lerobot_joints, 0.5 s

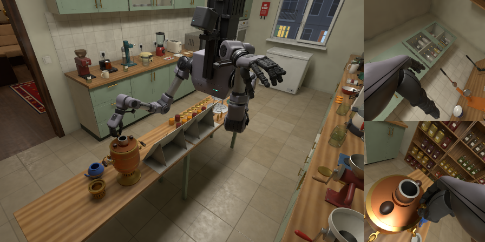R joints 24 12 99 18 -86 -5, 588 -319 341, 0 2 -100, 99 16 0, 11, tips 15 33 124, 21 58 126, 5 58 125, -12 43 56, -28 40 51. L joints 72 17 118 137 110 164, 511 433 867, 27 67 -69, -50 -51 -69, 96, tips 15 12 123, 26 -105 124, 5 -106 125, -16 -106 122, -40 -102 103. Torso joints 609. Base. Camera 1112 594 1117, -66 -51 -55, -63 77 4
{"right_j1.pos": 24.5, "right_j2.pos": 12.2, "right_j3.pos": 98.6, "right_j4.pos": 18.3, "right_j5.pos": -86.3, "right_j6.pos": -5.4, "right_grip.pos": 11, "right_thumb_x.pos": 14.8, "right_thumb_y.pos": 32.6, "right_thumb_z.pos": 124.0, "right_index_x.pos": 21.4, "right_index_y.pos": 58.0, "right_index_z.pos": 125.7, "right_middle_x.pos": 5.0, "right_middle_y.pos": 58.4, "right_middle_z.pos": 124.7, "right_ring_x.pos": -11.8, "right_ring_y.pos": 42.8, "right_ring_z.pos": 55.6, "right_little_x.pos": -27.7, "right_little_y.pos": 39.8, "right_little_z.pos": 50.9, "left_j1.pos": 72.4, "left_j2.pos": 17.2, "left_j3.pos": 118.3, "left_j4.pos": 136.6, "left_j5.pos": 109.6, "left_j6.pos": 164.5, "left_grip.pos": 100, "left_thumb_x.pos": 15.0, "left_thumb_y.pos": 12.0, "left_thumb_z.pos": 123.1, "left_index_x.pos": 25.9, "left_index_y.pos": -105.4, "left_index_z.pos": 124.4, "left_middle_x.pos": 5.0, "left_middle_y.pos": -106.2, "left_middle_z.pos": 125.3, "left_ring_x.pos": -16.1, "left_ring_y.pos": -106.3, "left_ring_z.pos": 121.7, "left_little_x.pos": -39.7, "left_little_y.pos": -102.0, "left_little_z.pos": 103.2, "t1.pos": 608.8, "forward.pos": 0.0, "left.pos": 0.0, "turn_left.pos": 0.0}

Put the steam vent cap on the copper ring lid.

{"right_j1.pos": 23.6, "right_j2.pos": 12.7, "right_j3.pos": 97.7, "right_j4.pos": 19.9, "right_j5.pos": -84.5, "right_j6.pos": -5.0, "right_grip.pos": 0, "right_thumb_x.pos": 15.7, "right_thumb_y.pos": 43.5, "right_thumb_z.pos": 121.0, "right_index_x.pos": 20.4, "right_index_y.pos": 51.3, "right_index_z.pos": 123.5, "right_middle_x.pos": 5.0, "right_middle_y.pos": 54.4, "right_middle_z.pos": 123.0, "right_ring_x.pos": -11.6, "right_ring_y.pos": 42.5, "right_ring_z.pos": 55.8, "right_little_x.pos": -27.5, "right_little_y.pos": 39.9, "right_little_z.pos": 50.9, "left_j1.pos": 72.4, "left_j2.pos": 17.2, "left_j3.pos": 118.3, "left_j4.pos": 136.6, "left_j5.pos": 109.6, "left_j6.pos": 164.5, "left_grip.pos": 100, "left_thumb_x.pos": 15.0, "left_thumb_y.pos": 12.0, "left_thumb_z.pos": 123.1, "left_index_x.pos": 25.9, "left_index_y.pos": -105.4, "left_index_z.pos": 124.4, "left_middle_x.pos": 5.0, "left_middle_y.pos": -106.2, "left_middle_z.pos": 125.3, "left_ring_x.pos": -16.1, "left_ring_y.pos": -106.3, "left_ring_z.pos": 121.7, "left_little_x.pos": -39.7, "left_little_y.pos": -102.0, "left_little_z.pos": 103.2, "t1.pos": 608.8, "forward.pos": 0.0, "left.pos": 0.0, "turn_left.pos": 0.0}
